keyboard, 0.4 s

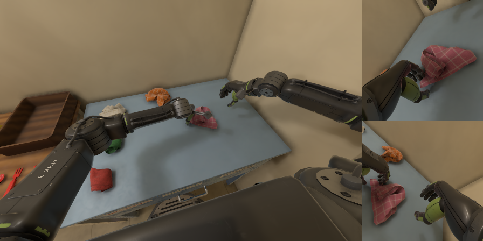R 219 423 454, -8 99 14, -43 -17 89, 42, tips 15 18 124, 21 75 125, 4 75 125, -13 76 121, -27 78 109. L 42 533 418, 0 100 1, -26 1 -97, 36, tips 15 -21 124, 21 -72 125, 4 -72 125, -13 -73 122, -28 -75 109. Base. Head -15 52. Camera 1374, 0 79 61, 100 0 0

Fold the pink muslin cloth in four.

R> x1 L> f3
